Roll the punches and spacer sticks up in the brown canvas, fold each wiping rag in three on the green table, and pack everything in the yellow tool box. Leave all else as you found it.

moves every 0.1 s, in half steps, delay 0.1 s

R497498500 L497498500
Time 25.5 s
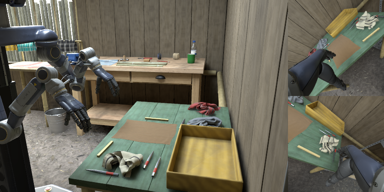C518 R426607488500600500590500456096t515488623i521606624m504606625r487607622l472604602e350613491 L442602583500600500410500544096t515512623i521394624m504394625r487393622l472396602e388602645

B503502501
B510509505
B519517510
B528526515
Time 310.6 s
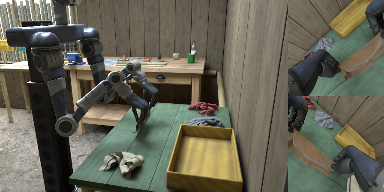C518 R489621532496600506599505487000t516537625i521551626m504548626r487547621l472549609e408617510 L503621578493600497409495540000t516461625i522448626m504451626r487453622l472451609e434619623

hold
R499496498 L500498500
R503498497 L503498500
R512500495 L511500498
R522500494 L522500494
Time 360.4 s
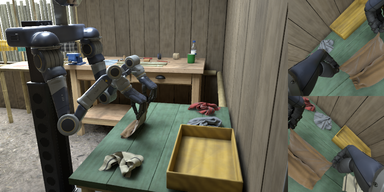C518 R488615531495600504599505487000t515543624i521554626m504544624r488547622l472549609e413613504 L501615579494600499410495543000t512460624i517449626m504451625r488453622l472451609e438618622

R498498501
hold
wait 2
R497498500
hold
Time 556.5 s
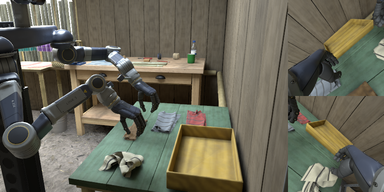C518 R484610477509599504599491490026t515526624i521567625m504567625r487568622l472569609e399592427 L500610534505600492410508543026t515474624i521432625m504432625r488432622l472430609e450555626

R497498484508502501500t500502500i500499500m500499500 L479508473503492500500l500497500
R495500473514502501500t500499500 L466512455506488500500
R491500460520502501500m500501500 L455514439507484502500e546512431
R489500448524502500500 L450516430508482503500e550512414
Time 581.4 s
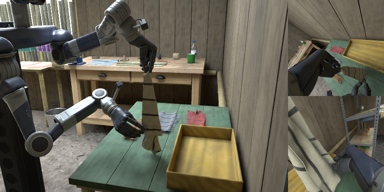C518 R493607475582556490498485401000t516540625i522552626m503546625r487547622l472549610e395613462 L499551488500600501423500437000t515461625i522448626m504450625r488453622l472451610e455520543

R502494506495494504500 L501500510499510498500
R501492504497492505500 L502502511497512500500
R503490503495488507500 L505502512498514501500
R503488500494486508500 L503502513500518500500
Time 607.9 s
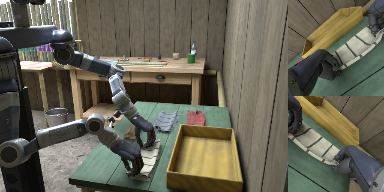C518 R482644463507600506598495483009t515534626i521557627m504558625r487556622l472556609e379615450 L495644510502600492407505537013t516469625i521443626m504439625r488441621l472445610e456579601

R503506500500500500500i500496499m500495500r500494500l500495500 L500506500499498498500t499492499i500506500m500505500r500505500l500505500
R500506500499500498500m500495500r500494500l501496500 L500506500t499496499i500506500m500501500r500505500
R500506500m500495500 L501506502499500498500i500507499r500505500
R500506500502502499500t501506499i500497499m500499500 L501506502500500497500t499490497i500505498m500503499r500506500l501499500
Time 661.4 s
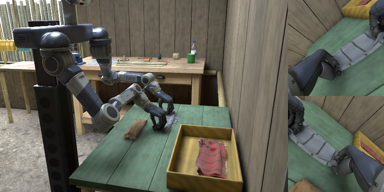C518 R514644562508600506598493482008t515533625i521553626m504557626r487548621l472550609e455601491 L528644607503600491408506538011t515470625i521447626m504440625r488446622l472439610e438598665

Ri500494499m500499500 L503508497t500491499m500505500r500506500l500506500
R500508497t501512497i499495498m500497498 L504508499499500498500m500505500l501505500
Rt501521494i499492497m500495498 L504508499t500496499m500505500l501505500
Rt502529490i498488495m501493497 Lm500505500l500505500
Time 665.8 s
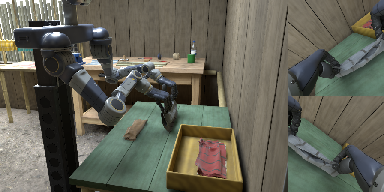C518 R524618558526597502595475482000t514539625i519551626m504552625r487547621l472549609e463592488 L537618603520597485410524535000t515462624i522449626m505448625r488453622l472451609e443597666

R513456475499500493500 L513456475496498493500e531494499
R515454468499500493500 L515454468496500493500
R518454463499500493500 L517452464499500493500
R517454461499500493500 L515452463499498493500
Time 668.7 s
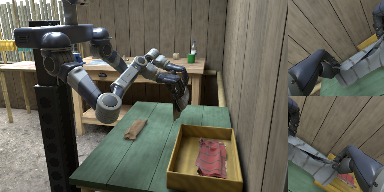C518 R537593533539592500591462482000t514539625i519551626m504552625r487547621l472549609e461584472 L550592579533592480413538531000t515462624i522449626m505448625r488453622l472451609e472591659

R525486431e472492458 L525488431499500496500e560482459
R525488428499500496500e470494463 L526490427499500496500e557486453
R528494425500500494500e468498467 L529494424499500496500e553488446
R531498423500500494500e470498468 L531498423499500496500e551488443
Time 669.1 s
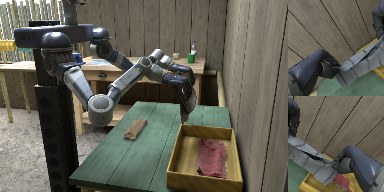C518 R544590516542591500589459482000t514539625i519551626m504552625r487547621l472549609e453583462 L557590562536591479414541531000t515462624i522449626m505448625r488453622l472451609e487587646

R532500421 L532500421498500494500e545488439
R532498421499500496500 L532502421e541488438
R532498421 L532500421498498494500e539484435
R531500420499502496500 L531500420
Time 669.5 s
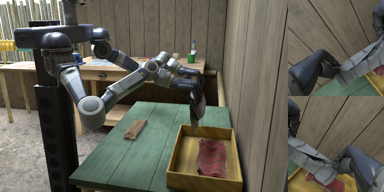C518 R551590501544590499588457483000t514539625i519551626m504552625r487547621l472549609e448582458 L564591546538590478415543531000t515462624i522449626m505448625r488453622l472451609e494585637

R532500421500502494500 L531500420498500494500
R532500421500500494500 L532502421
R532498421499500496500e490484485 L534500423498500494500
R532498421499500496500e494480484 L532500421
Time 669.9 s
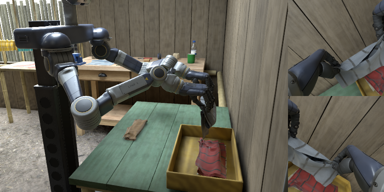C518 R558591483547589499587454482000t514539625i519551626m504552625r487547621l472549609e444581454 L571591529541588478416546530000t515462624i522449626m505448625r488453622l472451609e501582621

R532500424499500496500e499480487 L532502421498500494500
R531502423498502494500e502480490 L532502424
R529502430 L530506434497500497500
R527508439499500496500 L527512442497500497500
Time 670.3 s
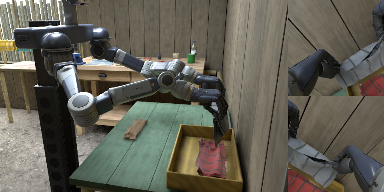C518 R566591466549587498585451482000t514539625i519551626m504552625r487547621l472549609e443576451 L579592511543587477418549529000t515462624i522449626m505448625r488453622l472451609e504576605

R523514453 L521520458499500496500
R519520464500500497500 L518524469499500496500
R516522473499500496500 L517528477497498497500
R513524478 L513528481
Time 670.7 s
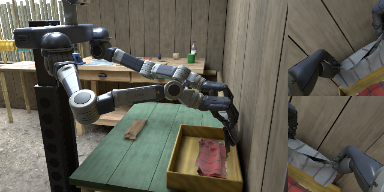C518 R571595456551586498584449483000t514539625i519551626m504552625r487547621l472549609e445573450 L584597501545586476419551529000t515462624i522449626m505448625r488453622l472451609e503573593

R507526486 L506528489499500498500
R502524496 L502526496
R498520501 L501522502
R498518504 L498516504
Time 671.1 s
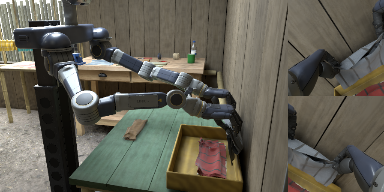C518 R573601452552585498584449483000t514539625i519551626m504552625r487547621l472549609e446575452 L586603498546586476419551528000t515462624i522449626m505448625r488453622l472451609e501574588

R498510504 L498510504
R498502501 L497504503
hold
R497498503
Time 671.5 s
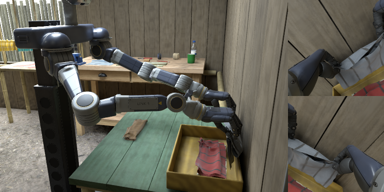C518 R573603452552585498584449483000t514539625i519551626m504552625r487547621l472549609e446576452 L586605499546585475419551528000t515462624i522449626m505448625r488453622l472451609e501575588

hold
hold
hold
hold
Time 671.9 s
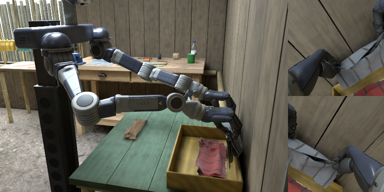C518 R573603452552585497584449483000t514539625i519551626m504552625r487547621l472549609e446576452 L586605499546586475419551528000t515462624i522449626m505448625r488453622l472451609e501575588

R498498504 L498498504
R498498507 L498498507
hold
hold
hold
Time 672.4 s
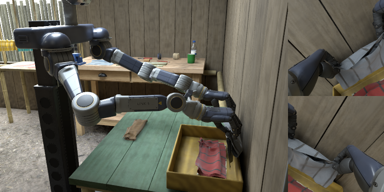C518 R573603453552586497584449483000t514539625i519551626m504552625r487547621l472549609e446576453 L586605499546586475419551528000t515462624i522449626m505448625r488453622l472451609e501575588

L498500504
R495500504 Le502494499
R494506505 L495506504
R491512505 L491510505
R488518505 L488516505
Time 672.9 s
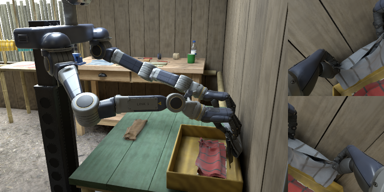C518 R573604453552586497584449483000t514539625i519551626m504552625r487547621l472549609e445577453 L586606499546586475419551528000t515462624i522449626m505448625r488453622l472451609e501575588

R487520506 L488518505
R485522507 L486520505
R484522506501500502500e490510501 L486520505
R482518507e490506498 L484518506501500502500
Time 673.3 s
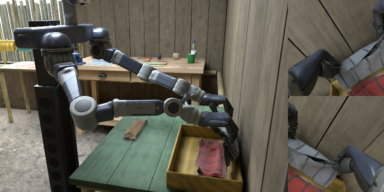C518 R570609454552585498584449483000t514539625i519551626m504552625r487547621l472549609e443581453 L583610500546586475419551528000t515462624i522449626m505448625r488453622l472451609e500578590

R480518507500500503500 L482516507
R478516508500500506500 L480514507501500504500
R478514508501500507500 L478512508501500504500
R478514508 L478510508501500504500
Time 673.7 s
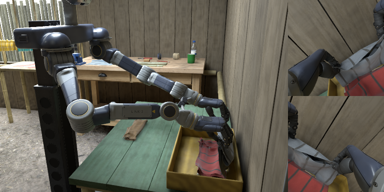C518 R566613455549587498586451482000t514539625i519551626m504552625r487547621l472549609e439583453 L579615501544587476418549529000t515462624i522449626m505448625r488453622l472451609e499581592

R477514510501500504500 L478514508502500506500
R475514508501500507500 L478512508502500506500
R478514508 L478510508501502504500
R481516509500498506500 L480512507501502504500e501502510
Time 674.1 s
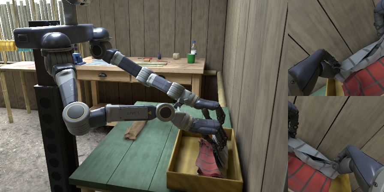C518 R562616456546589499587455482000t514539625i519551626m504552625r487547621l472549609e437585453 L575617502541588478416546529000t515462624i522449626m505448625r488453622l472451609e498583593

R481514509500498506500 L481514509502500506500
R483512504501500504500 L482512507
R484514506501500504500 L484514506501500504500
R482514507501500504500 L486514505501500504500
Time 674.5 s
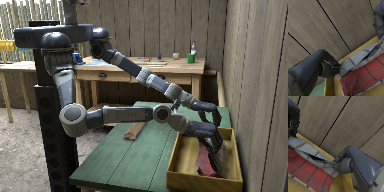C518 R558620457543590499589458482000t514539625i519551626m504552625r487547621l472549609e434587453 L571621503538590479415543530000t515462624i522449626m505448625r488453622l472451609e498584596

R482516507501500504500 L484514506501500504500
R484516506500500506500 L484514506501502504500
R487514506500498506500 L485514507502500506500
R487514506502500506500 L487512506502500506500
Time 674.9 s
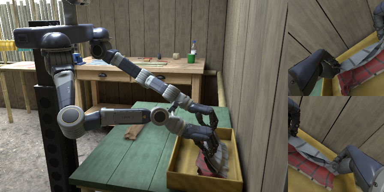C518 R554624458539592500591462482000t514539624i519551626m504552625r487547621l472549609e432588453 L568625504534592479414539531000t515462624i522449626m505448625r488453622l472451609e497586597

R487514503502500506500 L488512505501500504500
R488512505501500507500 L488512505502500506500
R490512504501500507500 L488512505502500506500
R491512505500498506500 L491512505502502506500
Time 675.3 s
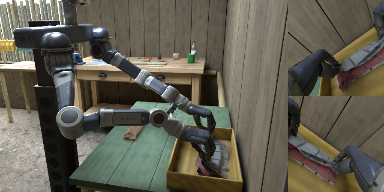C518 R552628459534594501592466482000t514539624i519551626m504552625r487547621l472549609e431588453 L565628505530594481412535532000t515462624i522449626m505448625r488453622l472451609e496587597

R494514502500498506500e509490495 L491512505504502507500
R497512503501500507500e513488497 L495510504502500506500
R501510502e516490500 L498510501501500507500
R504510502501500504500e515492502 L501510502502500506500
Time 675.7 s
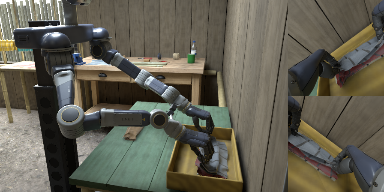C518 R551631459530595502594470482000t514539624i519551626m504552625r487547621l472549609e432587452 L564630505526595483411531533000t515461624i522449626m505448625r488453622l472451609e496587596

R504508502501500504500 L503508500501500504500
R504506502500500506500 L506506500501500504500
R506506500 L506504500501500504500
R506506500500500503500 L506502500
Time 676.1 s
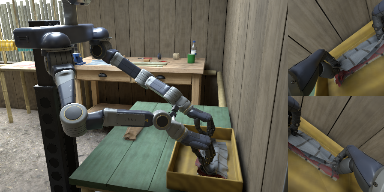C518 R552633459527596503595474482000t514539624i519551626m504552625r487547621l472549609e435586452 L565633505522596484410526534000t515461624i522449626m505448625r488453622l472451609e497586594

R504504502 L504502502501500502500
L501500502
hold
R498498501
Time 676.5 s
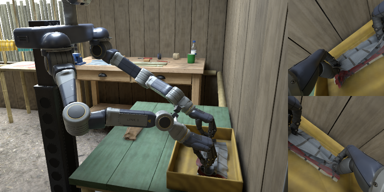C518 R553635459526597503595475482000t514539624i519551626m504552625r487547621l472549609e436585453 L566634504521597485409525534000t515461624i522449626m505448625r488453622l472451609e497585593

L500498503
hold
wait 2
R500494503 L497496503
R500486503499500496500 L497488503497500497500
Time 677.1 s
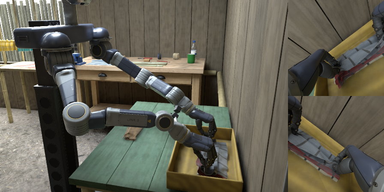C518 R553635459526597503595475482000t514539624i519551626m504552625r487547621l472549609e437585453 L566634504521597485409525534000t515461624i522449626m505448625r488453622l472451609e497585593

R500478503498500491500 L500482503495500491500
R498474501498500489500 L500476503495500488500
R500470500498502486500 L501472502495498486500
R503466500498502486500 L506468500494498484500
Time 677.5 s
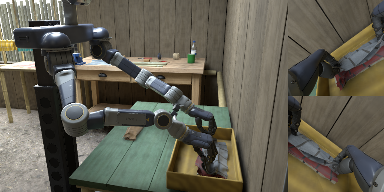C518 R553631459531595502594470482000t514539624i519551626m504552625r487547621l472549609e435586452 L566630504526595483411530533000t515461624i522449626m505448625r488453622l472451609e497586595

R506466500497500484500 L508468501493500485500e507496508
R510466499497500484500 L510470499494500487500
R511468501498502486500 L513470499495498486500
R514470498499502487500 L514474498495498488500
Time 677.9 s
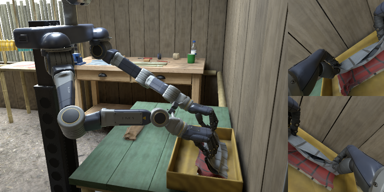C518 R555624458542591500590459482000t514539624i519551626m504552625r487547621l472549609e432589453 L569624504536591479414541531000t515461624i522449626m505448625r488453622l472451609e497586597

R516476497498500489500 L516478497496500490500
R519482497496500490500 L519484497498500491500
R519492497499500493500 L519490497498500494500
R517498498 L514496498497500497500
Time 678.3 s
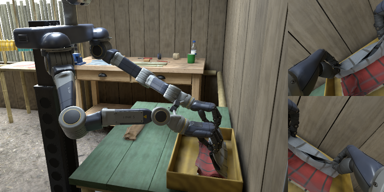C518 R560618457550587498585451483000t514539624i519551626m504552625r487547621l472549609e434589454 L574619502544587477418549529000t515461624i522449626m505448625r488453622l472451609e498584595

R513500497499500498500 L510500499
R507500499 L506500500
hold
L500498503
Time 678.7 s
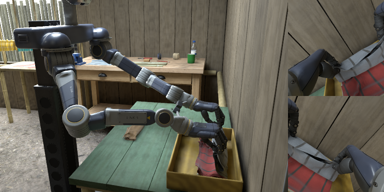C518 R563619456550586498585450483000t514539624i519551626m504552625r487547621l472549609e436588455 L576619502544586476418550529000t515461624i522449626m505448625r488453622l472451609e498584594

hold
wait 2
L497500503
R497502503 L497502503
R497506503e504496499 L497506503
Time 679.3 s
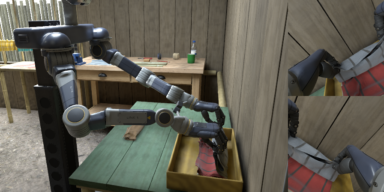C518 R563619456550586498585450483000t514539624i519551626m504552625r487547621l472549609e436589455 L576619502544586476418550529000t515461624i522449626m505448625r488453622l472451609e498584594

R498512501e504498502 L500510503
R498516501e505504506 L500514503
R498522504e505506506 L498518501
R498522504 L497520503
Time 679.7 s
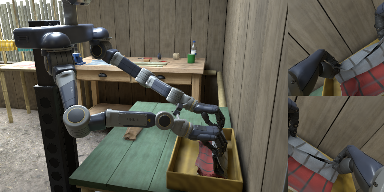C518 R563623456550586498585450483000t514539624i519551626m504552625r487547621l472549609e436589455 L576623502544586476418550529000t515461624i522449626m505448625r488453622l472451609e497585593

R497520503 L497518503
R494518502500500503500 L497516505501500502500
R493514504501500507500 L494516505502500506500
R491512505502500509500 L493514504502500509500
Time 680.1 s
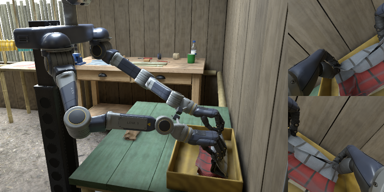C518 R562628456548588498586452482000t514539624i519551626m504552625r487547621l472549609e436590456 L575627502543588477417548529000t515461624i522449626m505448625r488453622l472451609e496586592

R490512504501500510500 L490512504502500509500
R488512505502500511500 L488510505504500510500
R487510506502500511500 L487508506505500512500
R487508506502498511500 L487506506505502512500
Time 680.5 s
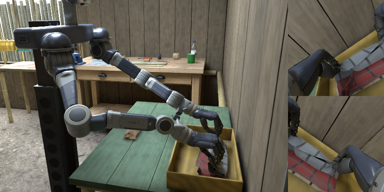C518 R560630457542591500589459482000t514539624i519551626m504552625r487547621l472549609e437588455 L574630502537591479414542530000t515461624i522449626m505448625r488453622l472451609e496586592

R484508506502498511500 L487506506504502510500
R484506506502500511500 L487506506504500510500
R485506507502500511500 L487506506504500510500
R487504506501498510500 L486504505504502510500
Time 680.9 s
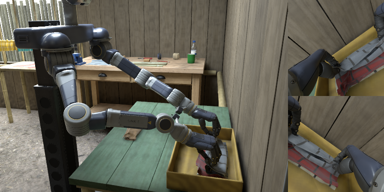C518 R556633458533594502593468482000t514539624i519551626m504552625r487547621l472549609e437586453 L570632503528594482411533532000t515461624i522449626m505448625r488453622l472451609e497585592

R487504506499498508500 L486502505504502510500
R487504506501500507500e506488495 L487502506504500507500
R488504505501500507500 L490502506502500506500
R488502505500500506500 L490502506502500506500
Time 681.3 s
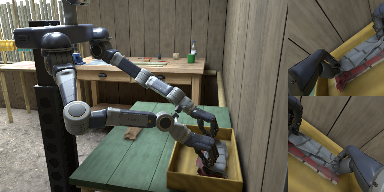C518 R554634458528596502595473482000t514539624i519551626m504552625r487547621l472549609e437584452 L568633504523596484410527534000t515461624i522449626m505448625r488453622l472451609e497585592

R491502505501500504500 L491502505501500504500
hold
R497498503
R497498503 L497498503
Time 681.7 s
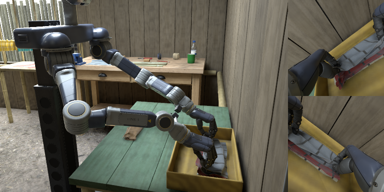C518 R553635459525597503595475482000t514539624i519551626m504552625r487547621l472549609e437583451 L567633504520597485409525534000t515461624i522449626m505448625r488453622l472451609e497585593

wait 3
Rt503520491i500489495m500497498r500502501l499502501 Lt502480492i498511495m500503498r499498500l499498501
Rt502504497i502505500m500508500r500508501l498509501 Lt501496497i499497499m499493500r499489501l498489502
R497498503498500501500t501486500i502517501m500514501r498524501l499520501 L497498503501500502500t500514500i500480501m499485500r499478502l499477501
R497498503500500503500t501478501i501523500m500518501r499525500l500523500 Lt500521501i500477500m500483500r500479500l500479500
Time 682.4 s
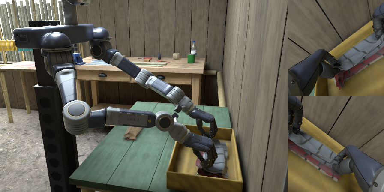C518 R553635459525597503595476482000t514541623i520554626m504556624r487552622l471554610e437583451 L567633504520597485409524534000t515460623i522446626m504444625r487446622l471445611e497585593

R495496504t501478501i500519499m500514500r501519500l501516499 L494496502500500503500t500522501i499480499m500486500r501487499l502483498e506490498
R495496504500500503500t500488500m500510500r502509499l501508499 L494496502500500503500t500511500i499491499m500490500r501492498l501491498
R495498504t500496500l501505499 L495496504501500502500r501494499l501495499
R495498504500500503500 L495498504501500502500r500495500
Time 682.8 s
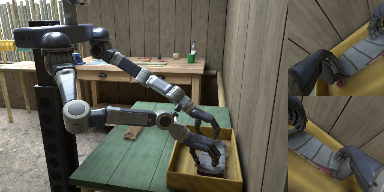C518 R552635459523597503596478482042t515518624i521575625m504574625r488576622l472575609e437583451 L566633505518597486409522534042t515482624i521424625m504426625r488427621l472423609e497584593

R493498504 L493498504500500503500i500501500
R493496504500498503500 L493496504501500504500
R490496504501500504500 L491496505
R490496504 L490496504501500502500
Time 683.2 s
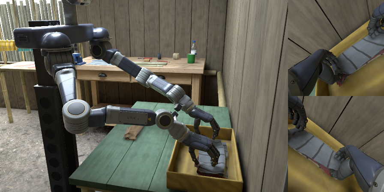C518 R551634459521598503596480483043t515518624i521576625m504575625r488576622l472577609e437582451 L565633505516598486408520534042t515482624i521425625m504425625r487424622l472422609e498584593

R490496504500500503500 L488498505500500503500
R490496506 L488496505501502504500
R490496506500498503500 L487496506
R487496506501500504500 L485496507501500502500
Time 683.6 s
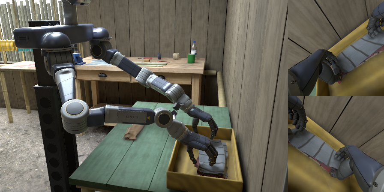C518 R549634460519598504597482483043t515518624i521576625m504575625r488576622l472577609e436582450 L562632505514598487408518535042t515482624i521425625m504425625r487424622l472422609e498584594

R484494506501500504500 L482496507500500503500
R484492506501500504500 L482494507501500504500
R484488506 L481492506
R484484506501500504500 L481490506501500504500
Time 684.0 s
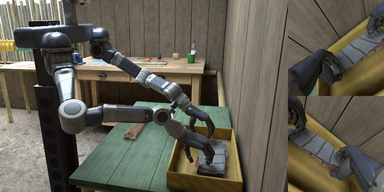C518 R545633461516599505597485482043t515518624i521576625m504575625r488576622l472577609e434582449 L558631506512599488408515535042t515482624i521425625m504425625r487424622l472422609e497585596

R486480505 L484486506501500504500
R487474506500498506500 L487478506501500504500
R488466508500498506500 L488470508501500504500
R489458509501500504500e506476489 L488464508502500506500
